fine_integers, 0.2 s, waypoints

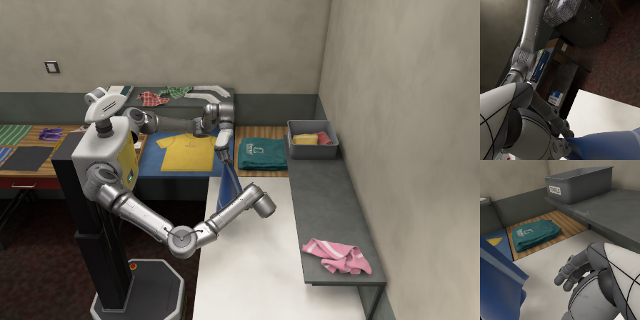R 672 -78 319, -54 40 -74, 67 73 -9, 56, tips 13 15 134, 25 87 135, 6 87 135, -11 88 132. L 559 71 447, 31 -15 -94, 41 91 -1, 0, tips 17 -44 134, 28 -57 136, 5 -57 135, -11 -54 129. Base. Camera 633 -1286 1485, -1 80 -61, 100 1 0
67229,-7785,31872,-9160,-22319,-2312,5561,1272,1492,13414,2479,8659,13547,633,8688,13537,-1140,8786,13157,55916,7106,44700,5896,27330,-1219,0,1740,-4367,13423,2771,-5722,13621,512,-5717,13507,-1133,-5376,12915,0,0,0

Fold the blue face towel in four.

67131,-6849,31606,-8699,-21737,-2967,5585,1230,1448,13412,2478,8678,13548,633,8729,13537,-1144,8813,13155,55476,7250,44596,7309,26888,-738,0,2126,-7491,11835,2064,-3701,12627,537,-4771,13023,-1133,-5359,12906,-7,-5,1
